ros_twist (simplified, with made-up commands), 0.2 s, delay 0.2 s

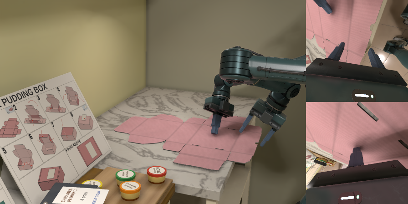R 462 -29 18, 1 58 -81, -70 -58 -42, 0. L 312 56 52, 46 -1 -89, -89 4 -46, 72. Base. Camera 189 1359 549, 34 -90 -29, -93 -36 1

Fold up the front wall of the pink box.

right_twist: {linear: {x: 0.000, y: 0.000, z: 0.000}, angular: {x: 0.00, y: 0.00, z: 0.00}}
right_gripper: {position: 0.000}
left_twist: {linear: {x: 0.071, y: -0.006, z: -0.083}, angular: {x: 0.02, y: -0.01, z: 0.01}}
left_gripper: {position: 0.072}
cmd_vel: {linear: {x: 0.000, y: 0.000}, angular: {z: 0.00}}
